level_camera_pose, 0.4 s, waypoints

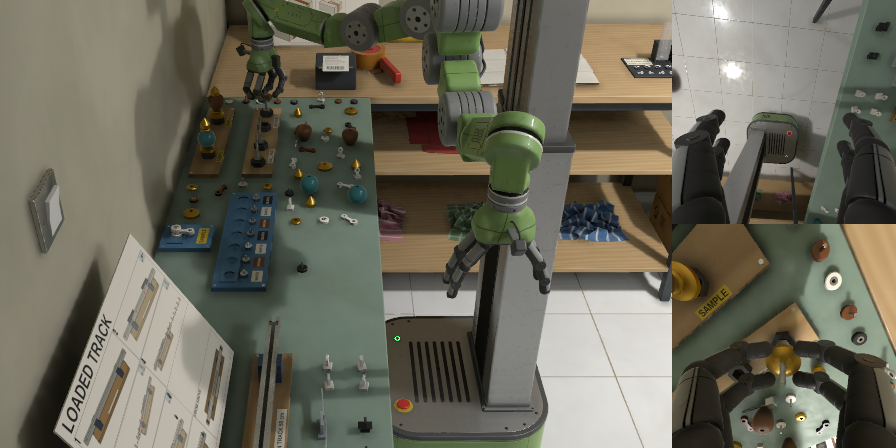R -197 956 2046, 1 100 0, 57 0 82, 19, tips 19 -18 129, 18 17 129, -18 16 130, -18 -17 130. L 252 807 1037, 0 100 0, -100 0 -7, 126, tips 18 74 147, 18 -74 147, -18 -74 147, -18 74 147. Base. Camera 1016, 0 56 83, 100 1 0
R451739762501600500557500582019t500500500i500500500m500500500r500500500 L563702509500600500400500493126t500500500i500500500m500500500r500500500 B500500500

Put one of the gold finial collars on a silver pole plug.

R451746762500600500557500582018r500501500
